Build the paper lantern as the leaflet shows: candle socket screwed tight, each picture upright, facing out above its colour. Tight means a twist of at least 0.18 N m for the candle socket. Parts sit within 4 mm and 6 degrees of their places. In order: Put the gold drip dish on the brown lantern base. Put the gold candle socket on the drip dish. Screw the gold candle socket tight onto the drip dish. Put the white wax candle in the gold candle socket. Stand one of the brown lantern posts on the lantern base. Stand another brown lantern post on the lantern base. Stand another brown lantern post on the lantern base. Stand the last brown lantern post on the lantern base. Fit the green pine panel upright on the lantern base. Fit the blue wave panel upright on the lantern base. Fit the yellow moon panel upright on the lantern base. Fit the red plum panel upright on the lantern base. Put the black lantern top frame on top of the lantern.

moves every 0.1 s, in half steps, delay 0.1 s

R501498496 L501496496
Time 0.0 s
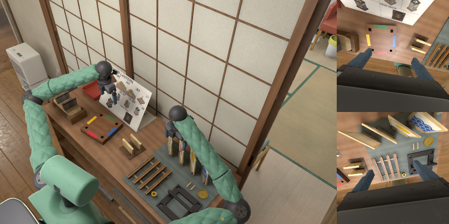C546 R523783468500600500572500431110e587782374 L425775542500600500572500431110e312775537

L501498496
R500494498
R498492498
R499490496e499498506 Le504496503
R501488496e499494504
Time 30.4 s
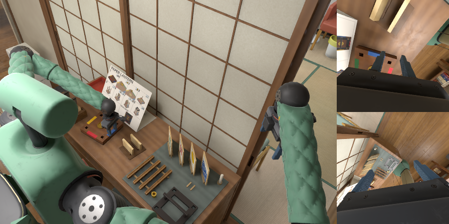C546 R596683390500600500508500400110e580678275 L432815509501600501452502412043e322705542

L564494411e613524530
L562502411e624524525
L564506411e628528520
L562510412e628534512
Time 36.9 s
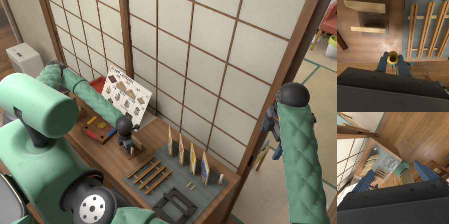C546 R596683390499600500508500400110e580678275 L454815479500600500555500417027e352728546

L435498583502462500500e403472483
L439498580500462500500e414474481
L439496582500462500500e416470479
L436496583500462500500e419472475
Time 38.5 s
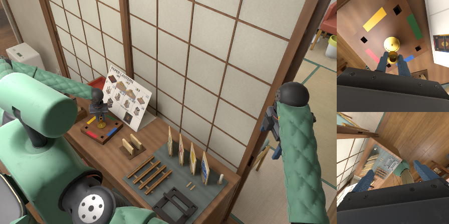C546 R596683390500600500508500400110e580678275 L405826545500600500599500515027e295711528

L495516503502498500500e515510508
hold
L500496498500500500500
hold
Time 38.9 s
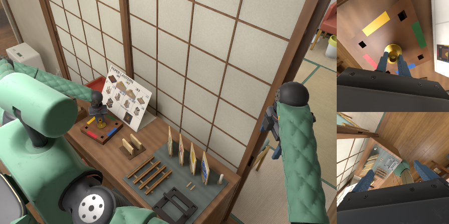C546 R596683391500600500508500400110e580678275 L404831547500600501598500520027e296711528

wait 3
L501498496
hold
L500496498
hold
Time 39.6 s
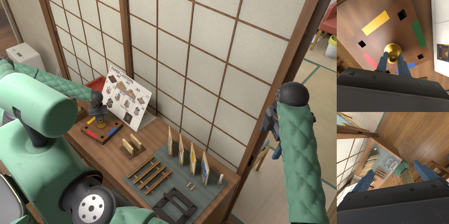C546 R596683391500600500508500400110e580678275 L404831547500600500598500520027e297711529

hold
L500502498
L500506498
L500508498
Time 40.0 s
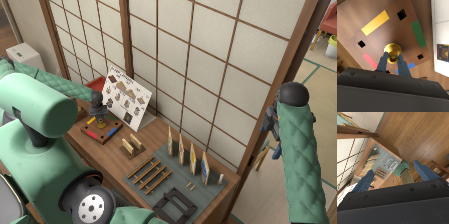C546 R596683390500600500508500400110e580678275 L404832547500600500598500520027e297711529

L498508500
L498510500
L498508498
hold
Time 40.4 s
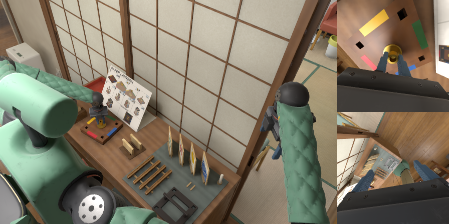C546 R596683391500600500508500400110e580678275 L404835547500600500598500520027e298712529

hold
L498498498500544500500
L498498498500588500500
L498498498500606500500
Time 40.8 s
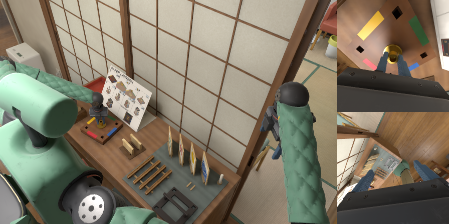C546 R596683390500600500508500400110e580678275 L404835547500600500600500497027e298713529

L498498498500604500500
L498498498500604500500e515500508
L498498498500606500500
L500500498500608500500
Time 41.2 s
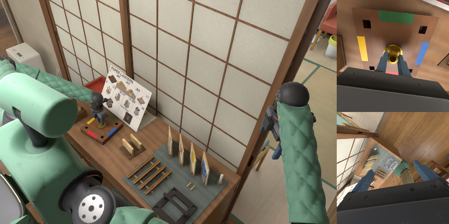C546 R596683390500600500508500400110e580678275 L404835547500600500567500426027e298712529

L498500498500604502500
L498500500500604502500e517498511
L498500500500608502500
L500500500500606502500
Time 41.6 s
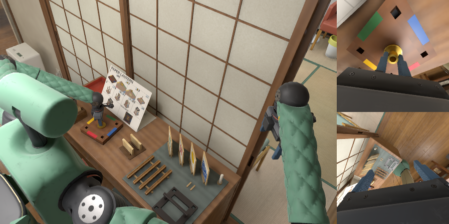C546 R596683390500600500508500400110e580678275 L404835547500600500493500400027e299711530

L500500500500604500500
L500500500500608500500
L498500500500608500500e517496511
L500500500500608500500
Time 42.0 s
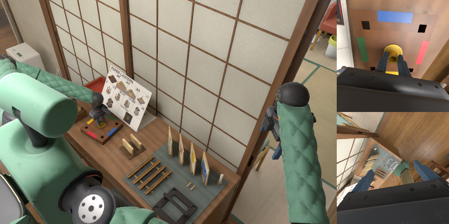C546 R596683390500600500508500400110e580678275 L404835547500600500423500436027e299711530

L500500500500606500500
L500500500500606500500
L500500500500606500500
L500500500500606500500
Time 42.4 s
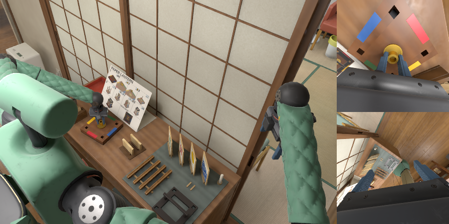C546 R596683390500600500508500400110e580678275 L404835547500600500400500510027e300710531

L500500500502608500500e519496511
L500500498502606500500
L500500498500600500515
L500500498500560500508
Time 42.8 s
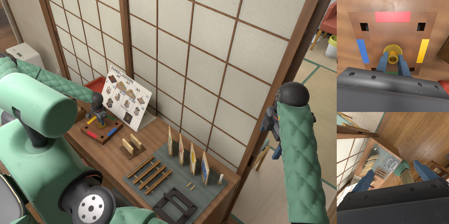C546 R596683390500600500508500400110e580678275 L404835547500600500438500578027e300709531

hold
hold
L498496498500492500500
L498496500500456500500
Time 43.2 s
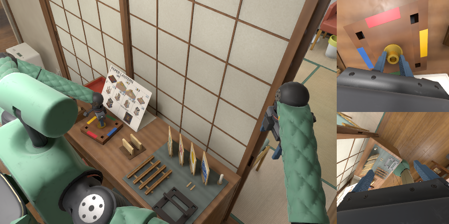C546 R596683391500600500508500400110e580678275 L404835547500600500452500588035e301709531

L498496500502416500500
L498498498502396500500
L500498498500394500500e509506505
L500498500500392500500
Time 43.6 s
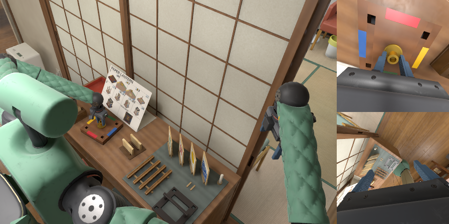C546 R596683390500600500508500400110e580678275 L404835547500600501410499544035e300710531

L500496500500392500500
L498498498500396498500e508506503
L498498498500396498500
L498496498500392500500
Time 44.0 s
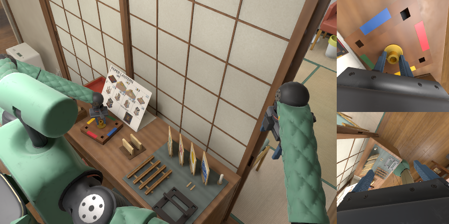C546 R596683391500600500508500400110e580678275 L404835547500600500406500465035e300710531

L498498498500394500500
L498498498500394500500e509504505
L498496500500394500500
L500496500500394500500
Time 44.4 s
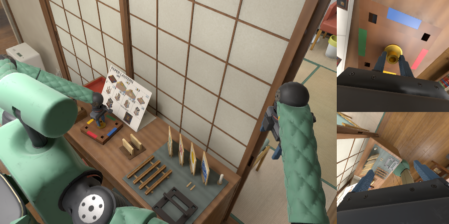C546 R596683390500600500508500400110e580678275 L404835547500600500460500408035e299711530

L498498498500394500500
L500496498500394500500
L498498498500394500500e509504505
L498498498500394500500
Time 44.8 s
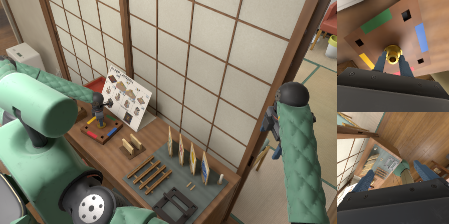C546 R596683390500600500508500400110e580678275 L404835547500600500539500408035e299712530

L500496500500396500500
L498498498500392500500
L498498498500394500500
L500496498500396498500e509500505
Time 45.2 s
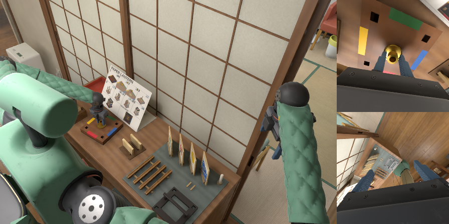C546 R596683391500600500508500400110e580678275 L404835547500600500593500464035e298713529

L498498498502392498500
L498496500502394500500
L498498500500396500500
L500498498500392498500
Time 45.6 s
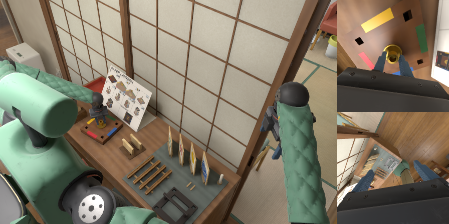C546 R596683390500600500508500400110e580678275 L404835547500600500591500542035e298713529

L500498498500400498500
L498496498500436500500
hold
L498498498500498500500
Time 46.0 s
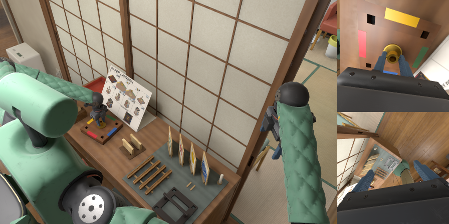C546 R596683390500600500508500400110e580678275 L404835547500600500553500585035e297714529

L498498500500500500484
hold
hold
hold
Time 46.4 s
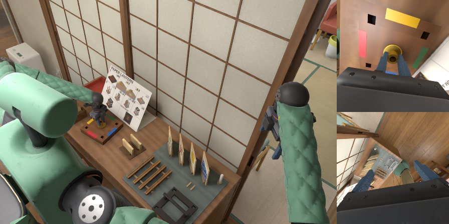C546 R596683390500600500508500400110e580678275 L404835547500600500553500585027e297714528

L500498498500508500500
L500498498500546500500e511498508
L500498498500584500500
L500498498500602500500
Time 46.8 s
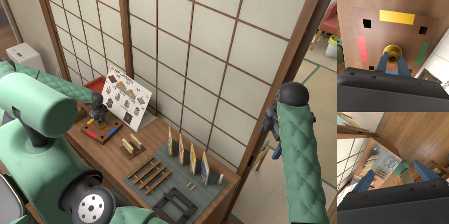C546 R596683391500600500508500400110e580678275 L404835547500600500571500570027e298714529

L500498498500606500500
L500498498500606500500
L500498498500606500500e515496510
L500498498500608500500
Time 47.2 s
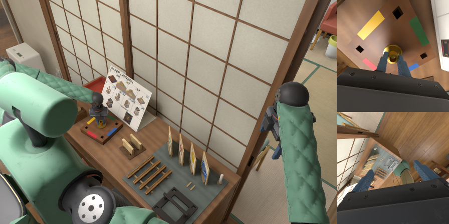C546 R596683391500600500508500400110e580677275 L404835547500600500600500498027e298713529

L500498498500606500500
L500498498500608500500
L500498498500608500500
L500498498500604500500
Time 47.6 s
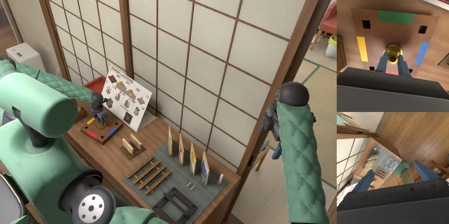C546 R596683391500600500508500400110e580678275 L404835547500600500568500426027e298712529

L500498498500606500500e517496511
L500498498500606502500
L500498498500608502500
L500498498500608500500
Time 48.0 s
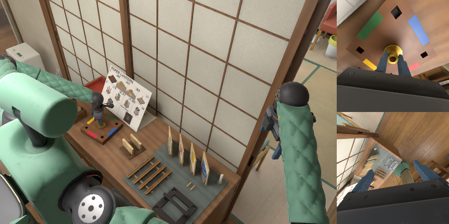C546 R596683390500600500508500400110e580678275 L404835547499600500494500400027e299711530

L500498498500606500500
L500498498500608500500
L500498500500606500500e515494510
L500498500500606500500
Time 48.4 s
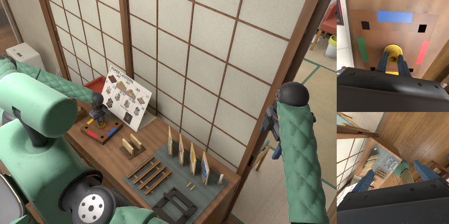C546 R596683390500600500508500400110e580678275 L404835547500600500424500435027e299711530

L500498500500608500500
L500498500500608500500
L500498500500604500500
L500498500500604500500
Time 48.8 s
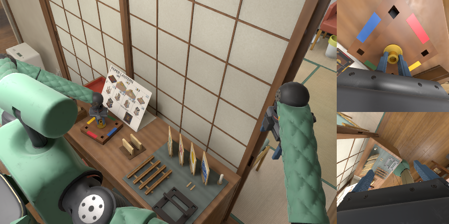C546 R596683390500600500508500400110e580678275 L404835547500600501401500510027e300710531

L500498500500606500500e517494511
L500498500500604500500
L500498500500600500500
L500498500500560500500
